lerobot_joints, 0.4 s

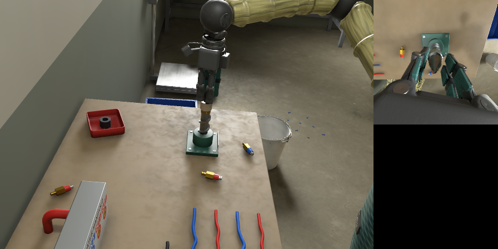R joints 132 48 64 109 -62 -88 -126, 667 -217 190, 0 1 -100, 0 -100 -1, 38. Torso joints 486. Camera 383 778 751, 27 -79 -55, -93 -36 7
{"j1.pos": 132.1, "j2.pos": 48.1, "j3.pos": 63.6, "j4.pos": 108.9, "j5.pos": -62.5, "j6.pos": -87.7, "j7.pos": -126.3, "grip.pos": 34, "t1.pos": 485.9}

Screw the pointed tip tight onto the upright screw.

{"j1.pos": 132.1, "j2.pos": 48.1, "j3.pos": 63.6, "j4.pos": 108.9, "j5.pos": -62.4, "j6.pos": -87.7, "j7.pos": -126.3, "grip.pos": 0, "t1.pos": 485.9}
